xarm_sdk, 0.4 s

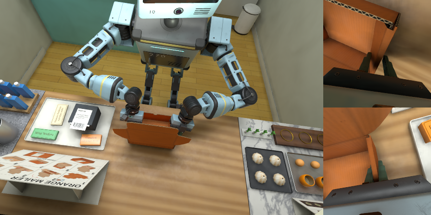R 538 -128 27, 52 0 -85, 1 -100 1, 9. L 537 99 45, 40 -24 -88, -1 96 -27, 33. Base. Camera 874 2 898, -50 1 -86, -12 99 8
right.set_servo_cartesian([538.4, -127.7, 27.1, 179.5, -31.5, 0.7])
right.set_gripper_position(68)
left.set_servo_cartesian([537.2, 98.7, 45.3, -163.2, 22.6, -172.9])
left.set_gripper_position(255)
base.move(0.0, 0.0, 0.0)

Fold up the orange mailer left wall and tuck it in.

right.set_servo_cartesian([538.3, -125.8, 21.3, 179.6, -31.3, 0.8])
right.set_gripper_position(1)
left.set_servo_cartesian([537.2, 102.5, 38.8, -185.2, 30.5, -182.1])
left.set_gripper_position(232)
base.move(0.0, 0.1, 0.0)
